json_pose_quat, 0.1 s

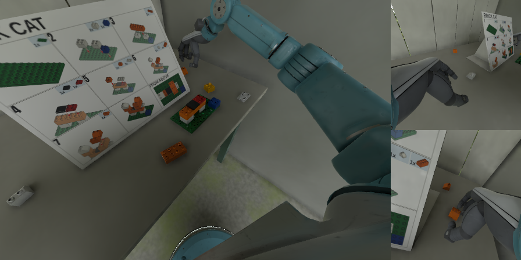R 761 -224 56, -8 32 -95, 98 21 -2, 27, tips 16 18 106, 16 76 107, 6 43 74. L 379 414 93, 6 -70 -71, -100 -9 1, 34, tips 15 -13 124, 15 -80 125, 6 -44 74. Base. Camera 264 -31 338, 53 -25 -81, -43 -90 0
{"right": {"position": [0.761, -0.224, 0.056], "rotation": [0.134, -0.622, -0.766, -0.098], "gripper": 0.027, "thumb": [0.016, 0.018, 0.106], "index": [0.016, 0.076, 0.107], "middle": [0.006, 0.043, 0.074]}, "left": {"position": [0.379, 0.414, 0.093], "rotation": [0.257, 0.683, -0.625, 0.277], "gripper": 0.034, "thumb": [0.015, -0.013, 0.124], "index": [0.015, -0.080, 0.125], "middle": [0.006, -0.044, 0.074]}, "base": [0.000, 0.000, 0.000]}

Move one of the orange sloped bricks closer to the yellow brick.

{"right": {"position": [0.786, -0.224, 0.037], "rotation": [0.128, -0.633, -0.757, -0.100], "middle": [0.006, 0.044, 0.073]}, "left": {"thumb": [0.016, -0.013, 0.124]}}
